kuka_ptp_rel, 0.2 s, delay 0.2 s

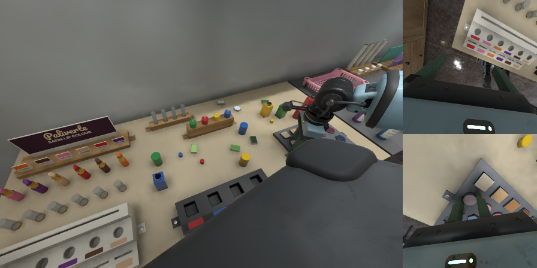R joints 106 106 -93 125 -97 73 -21, 301 -509 806, 1 0 -100, 64 -76 1, 29. L joints 26 102 20 135 -71 92 -133, 335 370 978, 0 0 -100, 0 -100 0, 110. Torso joints 358. Base. Head -32 50. Camera 196 -40 1254, 55 -34 -77, -53 -85 0

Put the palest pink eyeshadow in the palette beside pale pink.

R: PTP_REL {A1 0.07, A2 -0.05, A3 0.27, A4 0.20, A5 0.09, A6 0.31, A7 0.23}
R: GRIP(27.4)
L: PTP_REL {A1 0.11, A2 -0.17, A3 -0.06, A4 0.00, A5 -0.06, A6 0.15, A7 -0.02}
